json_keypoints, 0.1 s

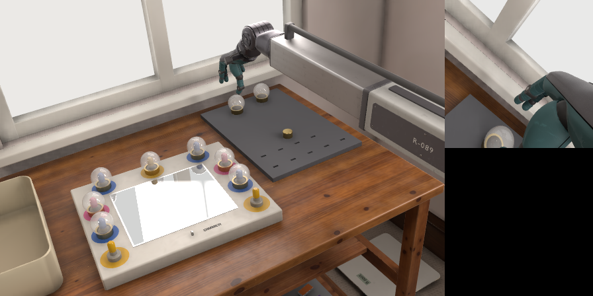R 920 -285 896, 12 -3 -99, 94 -31 13, 65, tips 15 8 122, 24 87 123, 6 87 123, -8 31 78, -18 32 70. Base. Camera 13 777 1566, 57 -62 -54, -77 -63 -10
{"arm": {"points": [905.1, -281.4, 1015.3, 879.9, -272.2, 890.9, 959.6, -298.7, 901.6], "thumb": [15.2, 7.6, 121.5], "index": [24.0, 87.4, 123.1], "middle": [6.1, 87.1, 123.1], "ring": [-8.2, 31.1, 78.3], "little": [-18.2, 32.3, 70.5]}, "base": [0.0, 0.0, 0.000]}

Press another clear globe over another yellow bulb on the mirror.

{"arm": {"points": [905.2, -294.9, 1004.2, 879.4, -286.3, 879.8, 959.1, -313.5, 890.4], "thumb": [15.2, 7.5, 121.5], "index": [23.9, 87.4, 123.3], "middle": [6.1, 86.9, 123.1], "ring": [-8.3, 31.1, 78.0], "little": [-17.5, 32.5, 70.2]}, "base": [0.0, -0.1, 0.000]}
